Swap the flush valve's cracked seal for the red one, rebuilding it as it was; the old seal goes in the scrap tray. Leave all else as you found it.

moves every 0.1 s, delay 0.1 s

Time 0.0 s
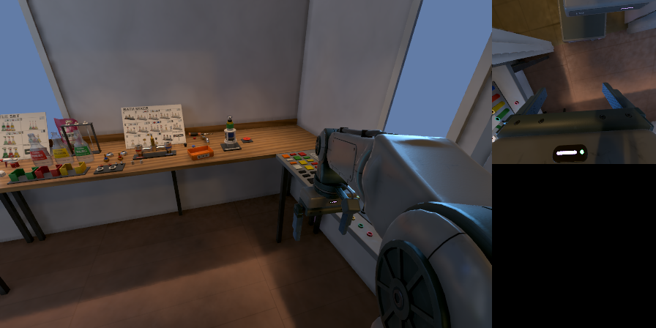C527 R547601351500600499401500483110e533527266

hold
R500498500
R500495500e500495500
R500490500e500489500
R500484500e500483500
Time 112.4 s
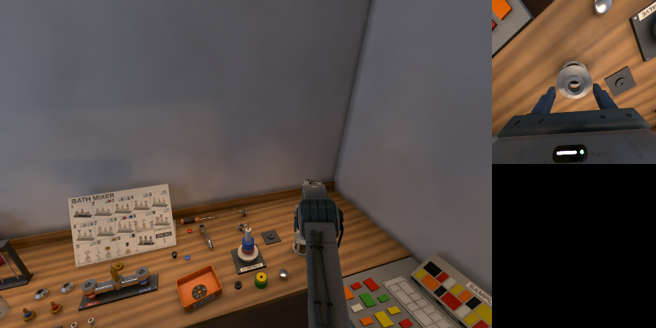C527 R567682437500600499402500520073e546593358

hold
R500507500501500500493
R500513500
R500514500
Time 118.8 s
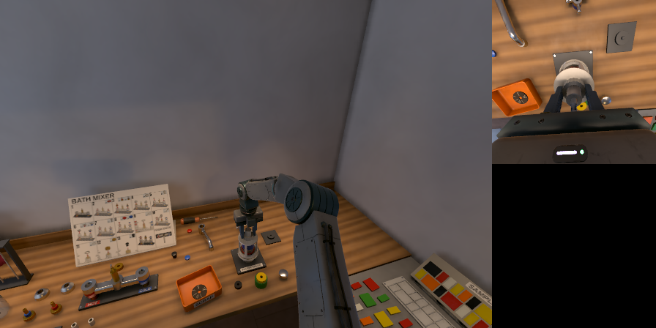C527 R503674423500600500596500527042e538578352

R500503499500522500500
R500503499500532500500
R500503499500543500500
R500503499500550500500
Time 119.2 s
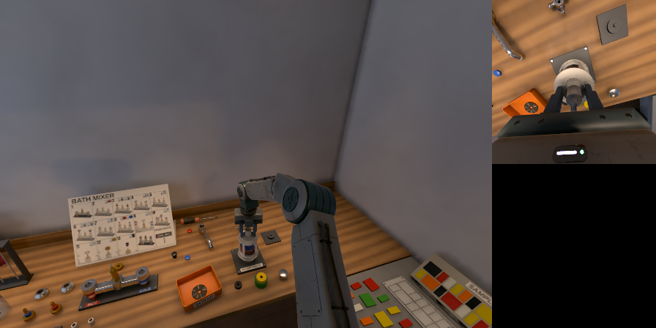C527 R503674423500600500600500491042e534576351

R499503499500553500500
R499503499500554500500
R499503499500554501500
R499503499500553501500
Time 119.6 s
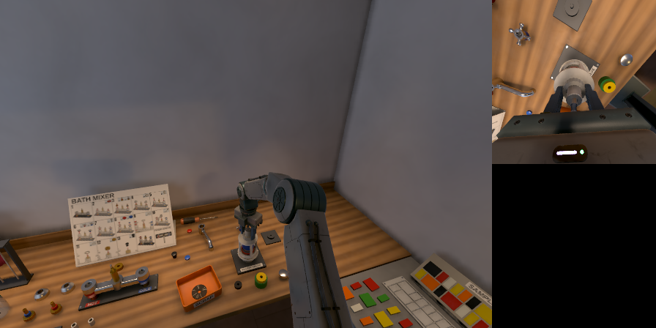C527 R503674423500600500556500417042e528574350

R499503499500553501500
R499503500500554501500
R498503500500554501500
R498503500500554501500
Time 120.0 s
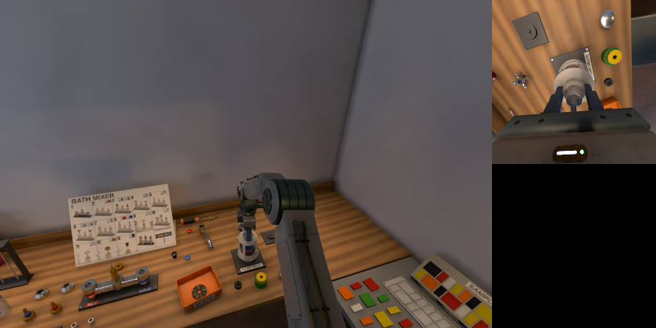C527 R503674423500600500491500400042e522573349

R498503500500554501500
R498503500500554501500
R498503500500554501500
R498503500500553501500
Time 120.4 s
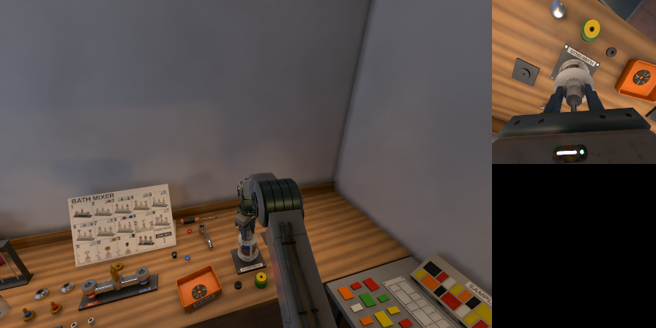C527 R503674423500600500422500437042e515573347

R498503500500553501500
R498504500500554501500
R498504500500554501500e481504497
R498504500500554501500
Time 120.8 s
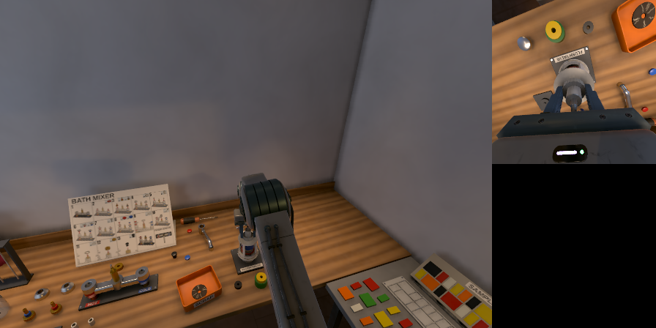C527 R503674423501600500402501521042e508574346

R498504500500554501500
R498504500500554501500
R498504500500553501500
R498504500500553501500
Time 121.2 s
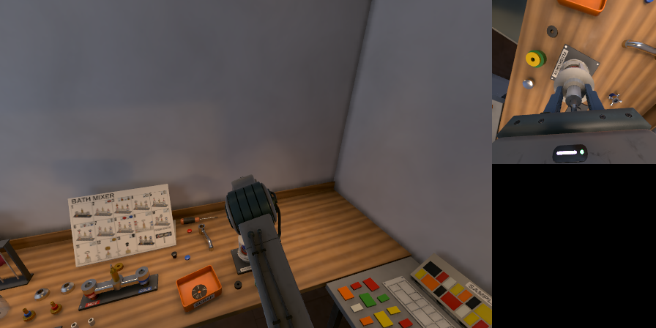C527 R503674423501600500438501579042e502576345

R498504499501554501500
R497504499501554501500
R497504499501554501500
R498504499501554501500
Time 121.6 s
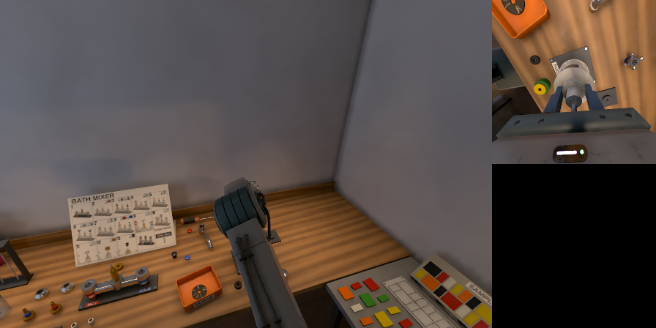C527 R503674423501600499513501599042e496579344

R498504499501554501500
R497504499501552501500
R497504499500546500500
R497504499500539500500e487508497
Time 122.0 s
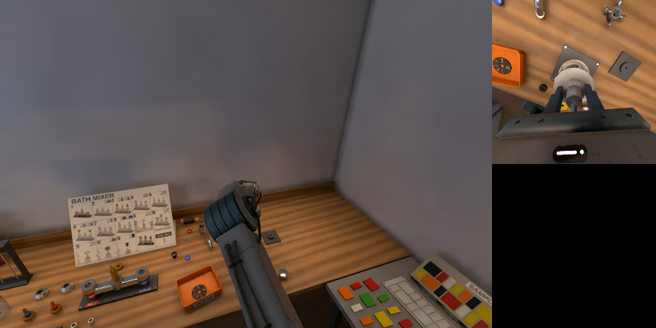C527 R503674423500600500578500562042e491582343

R497504499500530500500e489507497
R497504499500522500500
R497504499500515500500
R497504499500510500500
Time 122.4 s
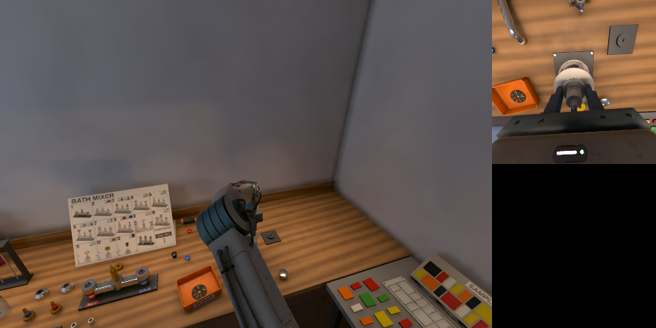C527 R503674423500600500596500528042e489584343

R497504499500506500500
hold
hold
R497502498
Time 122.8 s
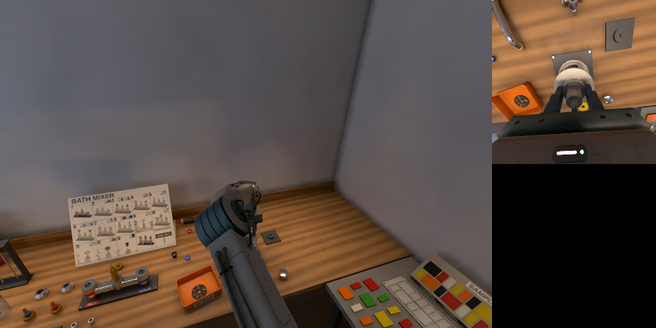C527 R503674423501600500597499524042e488584343

R497501498500503501520
hold
hold
hold
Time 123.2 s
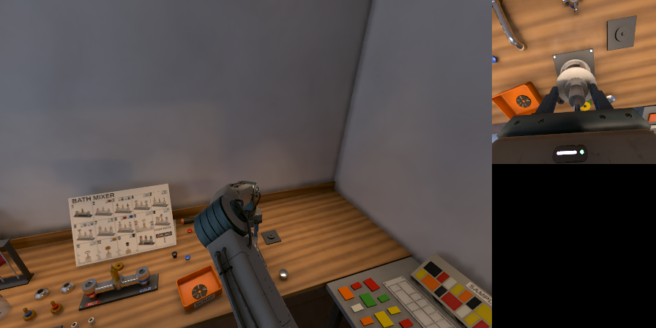C527 R503674423500600500598500522062e488583343

R501499500
R502491499500497500500
R503483497500491500500
R506480489500477500500
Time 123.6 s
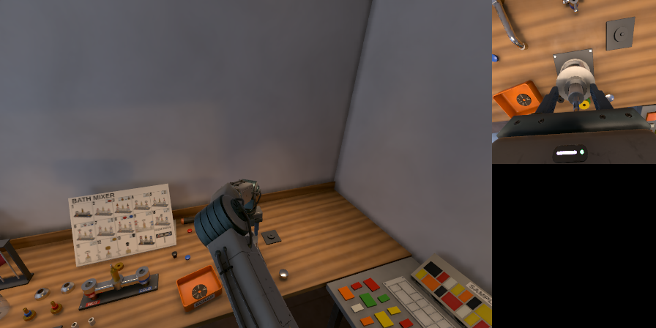C527 R504669422500600500595500531062e489581341

R509482480500462499518
R511488477500453499500
R511496476500450500500
R511503477500449500500
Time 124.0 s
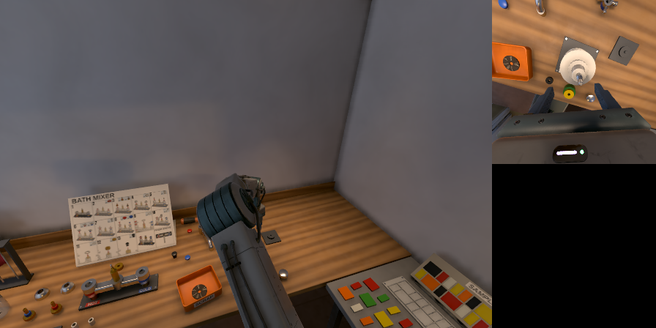C527 R508665413500600501560500580080e494568336

R510507477500448500500
R510510478500448499500
R510513479499449499500
R510517481499449500500
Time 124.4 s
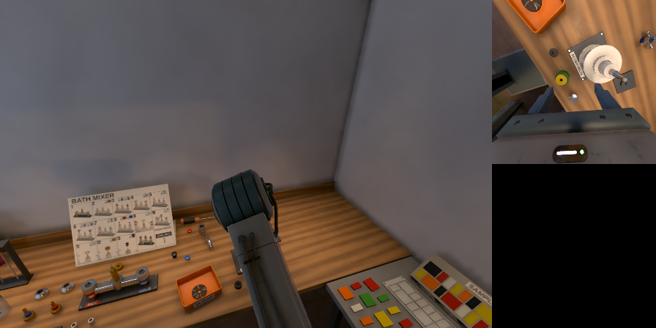C527 R512669403500600500487500599080e502560332

R509520484500449500500
R507521486500449500500
R506523488500449500500
R505525490500449500500
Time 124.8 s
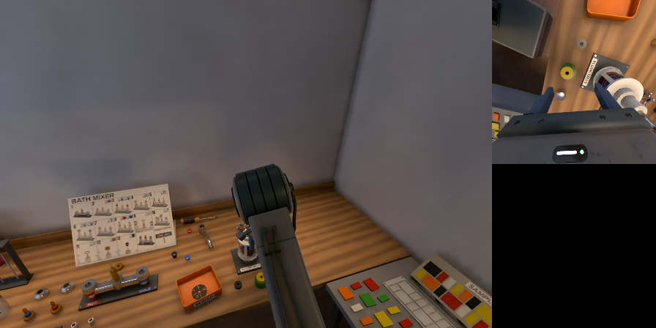C527 R515678397500600500422500562080e511558335

R504526492500450499500
R503529494500453499500
R502531495500459500500
R502527497500474500500
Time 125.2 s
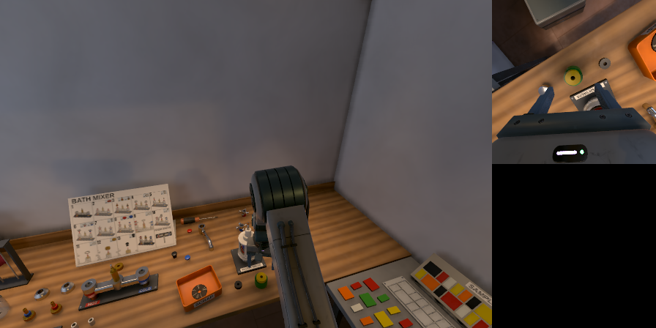C527 R516691394500600500400500493080e518562340

R501521499500488500500
R500513500
R500507500
R500503500
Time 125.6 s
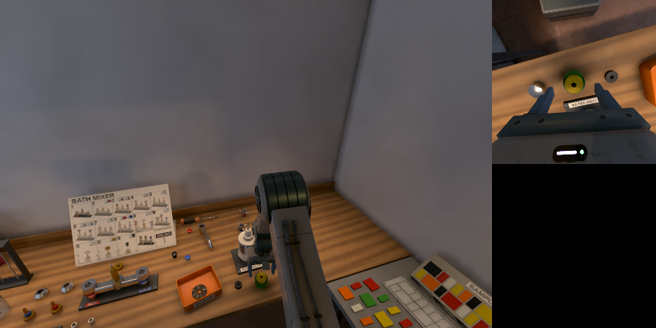C527 R517695394500600500401500487080e519566343

hold
hold
hold
R500512499500500500494
R500523499
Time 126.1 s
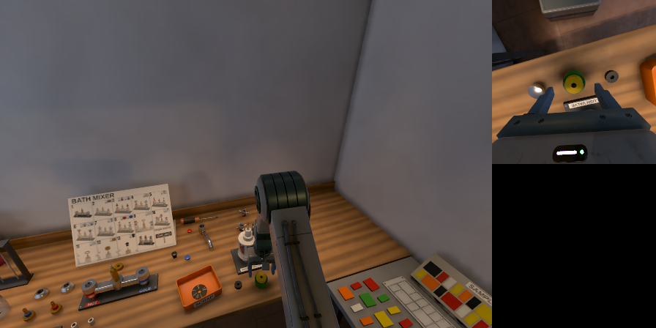C527 R517697394500600500401500487075e519567344

R500526500
R500522500
R500515500
R500509500
